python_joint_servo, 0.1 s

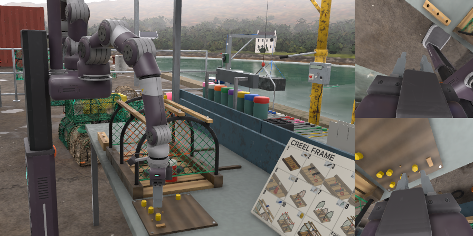R joints 74 67 31 66 2 15 -51, 171 -575 75, 1 1 -100, -41 -91 -1, 36. L joints 95 -9 27 114 0 48 -80, 36 468 470, 0 1 -100, 25 -97 -1, 40. Torso joints 885. Base. Camera -241 -1592 591, 41 88 -21, 91 -42 2
right.servo_j([1.294, 1.176, 0.547, 1.155, 0.029, 0.269, -0.898])
right.gripper.move(0.036)
left.servo_j([1.657, -0.163, 0.464, 1.993, 0.003, 0.842, -1.402])
left.gripper.move(0.040)
torso.move(0.885)
base.move(0.000, 0.000, 0.000)

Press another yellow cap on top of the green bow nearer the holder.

pass
